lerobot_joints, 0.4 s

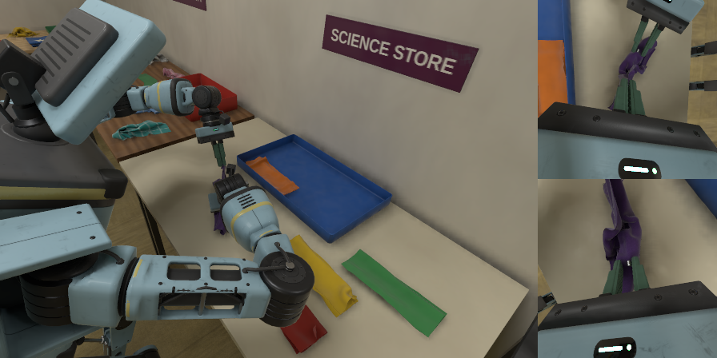R joints 104 39 -88 115 67 -53 14, 491 -37 52, 24 53 -81, 91 -42 0, 17. L joints 115 29 -79 87 106 -80 -49, 541 56 153, -13 -45 -88, -96 27 0, 2. Torso joints 367. Base. Camera 119 -638 714, 53 58 -62, 75 -66 2
{"right_j1.pos": 104.0, "right_j2.pos": 38.8, "right_j3.pos": -88.4, "right_j4.pos": 115.0, "right_j5.pos": 67.0, "right_j6.pos": -53.0, "right_j7.pos": 14.2, "right_grip.pos": 15, "left_j1.pos": 114.7, "left_j2.pos": 29.1, "left_j3.pos": -79.0, "left_j4.pos": 86.7, "left_j5.pos": 106.0, "left_j6.pos": -79.6, "left_j7.pos": -49.3, "left_grip.pos": 2, "t1.pos": 366.8, "forward.pos": 0.0, "left.pos": 0.0, "turn_left.pos": 0.0}

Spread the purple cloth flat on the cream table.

{"right_j1.pos": 103.8, "right_j2.pos": 38.5, "right_j3.pos": -88.5, "right_j4.pos": 114.7, "right_j5.pos": 66.7, "right_j6.pos": -52.8, "right_j7.pos": 14.3, "right_grip.pos": 15, "left_j1.pos": 114.8, "left_j2.pos": 29.2, "left_j3.pos": -78.9, "left_j4.pos": 86.8, "left_j5.pos": 106.1, "left_j6.pos": -79.6, "left_j7.pos": -49.3, "left_grip.pos": 3, "t1.pos": 366.9, "forward.pos": 0.0, "left.pos": 0.0, "turn_left.pos": 0.0}
